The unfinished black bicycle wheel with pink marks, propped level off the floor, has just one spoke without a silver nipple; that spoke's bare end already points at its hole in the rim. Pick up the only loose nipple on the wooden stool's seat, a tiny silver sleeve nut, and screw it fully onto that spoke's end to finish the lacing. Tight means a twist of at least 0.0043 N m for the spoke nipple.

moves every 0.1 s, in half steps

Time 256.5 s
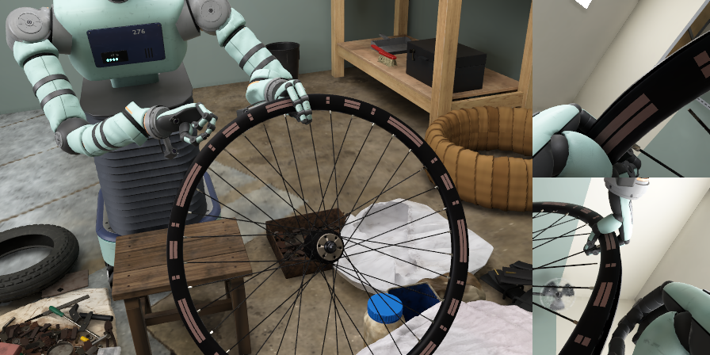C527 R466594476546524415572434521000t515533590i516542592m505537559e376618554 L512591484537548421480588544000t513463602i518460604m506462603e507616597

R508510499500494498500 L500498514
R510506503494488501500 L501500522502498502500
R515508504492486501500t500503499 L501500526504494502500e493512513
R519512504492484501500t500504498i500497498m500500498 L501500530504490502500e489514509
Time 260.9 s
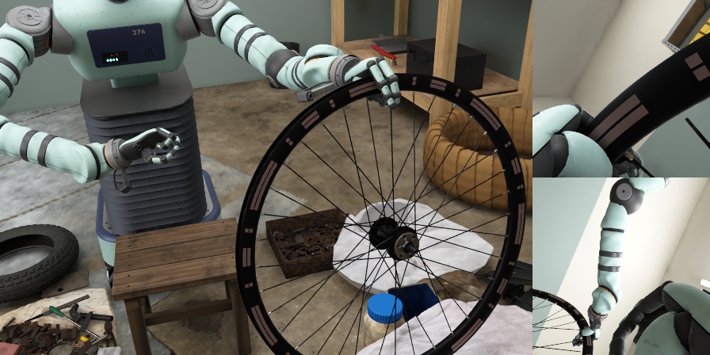C527 R448608493579508439554443562000t514533590i516542591m506537557e334592526 L545575454543553427473585545000t513463602i518460604m506462603e505588568

R498496502
hold
R498494502
hold
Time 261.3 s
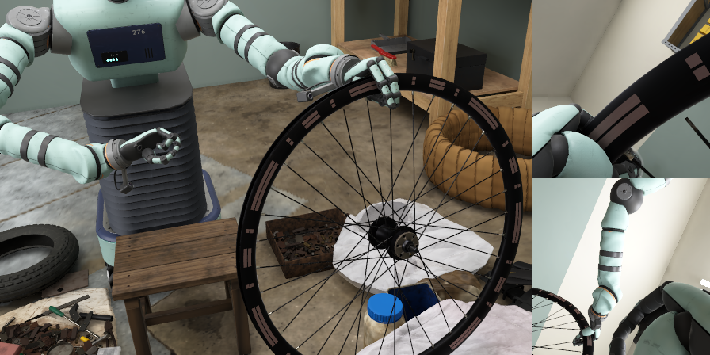C527 R448608493579508439554443562000t514533590i516542591m506537557e334592526 L545575454543553427473585545000t513463602i518460604m506462603e505588568

hold
L475492509
L465494510
L518488502
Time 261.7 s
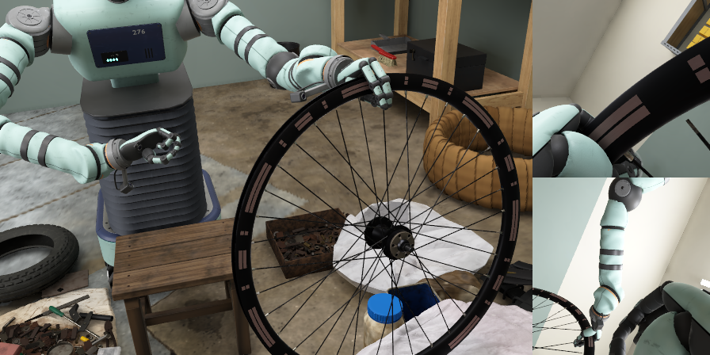C527 R448608493579508439554443562000t514533590i516542591m506537557e334592526 L542575455543553427473585545000t513463602i518460604m506462603e505590569

L568482494
L502490504e486496487
L423498517e481548506
L481492508
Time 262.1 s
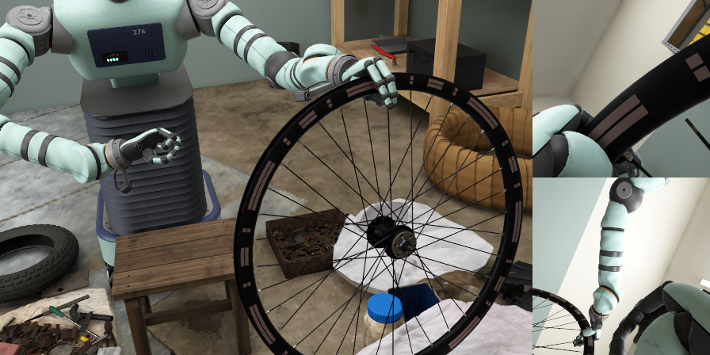C527 R448608493579508439554443562000t514533590i516542591m506537557e334592526 L541575455543553427473585545000t513463602i518460604m506462603e504591569

L566482494
L513490505
L428500518
L483492508
